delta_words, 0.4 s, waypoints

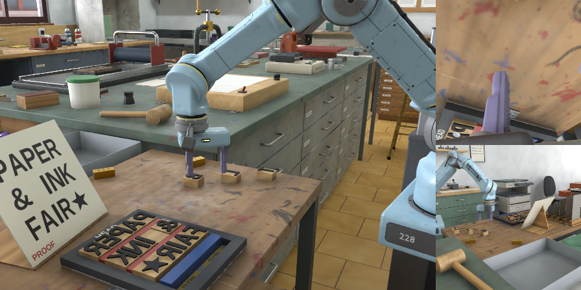R -53 320 841, 1 100 0, 98 -1 21, 61. Base. Camera 388, 0 30 95, 100 0 0

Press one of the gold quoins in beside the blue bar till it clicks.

R left 19 down 1 away 158 ccw 23 B500500500
